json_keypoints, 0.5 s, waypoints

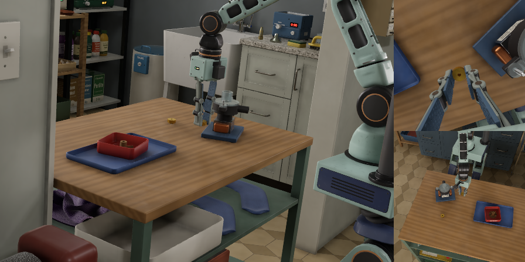R 505 151 961, 1 0 -100, -1 -100 0, 24. Base. Camera -704 1561 1469, 63 -72 -28, -73 -67 10
{"arm": {"points": [504.0, 151.3, 1080.5, 505.5, 173.3, 960.6, 504.9, 129.5, 960.5]}, "base": [0.0, 0.0, 0.000]}

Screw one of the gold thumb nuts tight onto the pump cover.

{"arm": {"points": [504.0, 82.2, 1159.2, 507.7, 98.7, 1039.2, 501.5, 65.3, 1039.3]}, "base": [-0.1, -0.2, 0.000]}
